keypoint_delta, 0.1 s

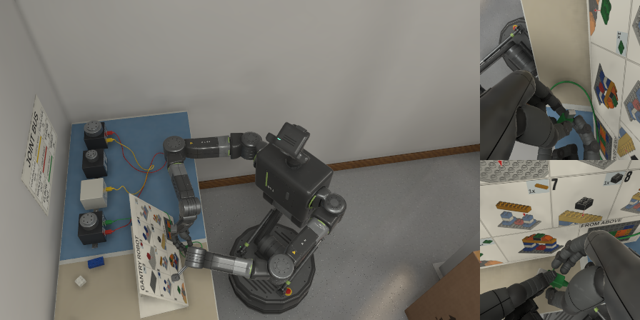R -174 1538 716, 35 82 -45, -81 50 29, 27, tips 15 26 124, 24 68 126, 6 68 125, -10 40 66, -21 39 60. L -168 1536 698, -50 50 71, -54 -82 19, 1, tips 15 -36 124, 16 -59 125, 7 -45 63, -10 -43 56, -22 -42 51. Base. Camera 1652, 3 79 61, 100 -3 0

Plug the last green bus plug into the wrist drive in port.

R501500500493503499504496496t500504500i500495500m500495500r499500500l500500500 L500500500503504499498496501t502481493i503519493m500501501r500500500l500500500 B500500500
